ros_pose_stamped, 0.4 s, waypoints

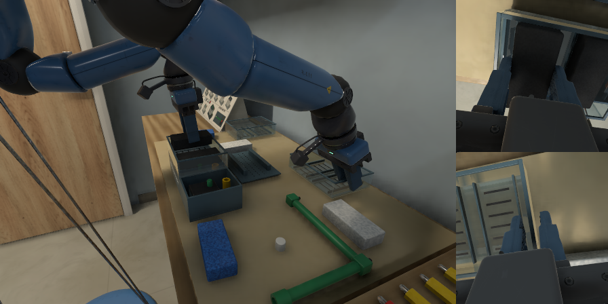R 702 -98 63, 47 0 -88, 1 -100 0, 20. L 403 162 132, 12 0 -99, 1 -100 0, 47. Base. Camera 288 -417 347, 32 85 -42, 93 -36 -2
right_pose: {position: {x: 0.7024, y: -0.0976, z: 0.0630}, orientation: {x: 0.971, y: 0.003, z: 0.241, w: 0.000}}
right_gripper: {position: 0.0201}
left_pose: {position: {x: 0.4025, y: 0.1617, z: 0.1323}, orientation: {x: 0.998, y: 0.004, z: 0.058, w: 0.001}}
left_gripper: {position: 0.0471}
base: {forward: 0.0000, left: 0.0000, turn_left: 0.000}

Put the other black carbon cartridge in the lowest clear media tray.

right_pose: {position: {x: 0.7028, y: -0.0975, z: 0.0634}, orientation: {x: 0.970, y: 0.003, z: 0.241, w: 0.000}}
left_pose: {position: {x: 0.4018, y: 0.1616, z: 0.1101}, orientation: {x: 0.998, y: 0.004, z: 0.061, w: -0.002}}
left_gripper: {position: 0.0373}
base: {forward: -0.0001, left: 0.0000, turn_left: 0.000}
